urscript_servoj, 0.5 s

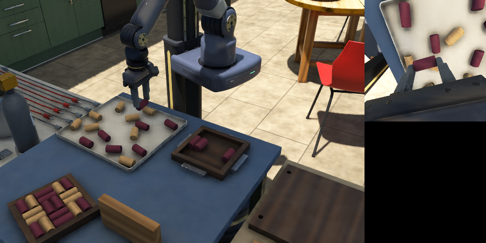R joints 81 37 94 0 48 -101, 127 -426 94, -1 0 -100, 35 -94 0, 47. Torso joints 540. Base. Camera 1019 -954 692, -65 51 -56, 63 77 -3
servoj([1.4103, 0.6545, 1.6386, -0.0079, 0.8448, -1.7577])
rq_move(146)
set_torso([0.540])
set_base([0.000, 0.000, 0.0000])

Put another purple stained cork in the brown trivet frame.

servoj([1.1322, 0.6730, 1.6010, 0.0003, 0.8697, -1.4581])
rq_move(157)
set_base([0.000, 0.000, 0.0002])
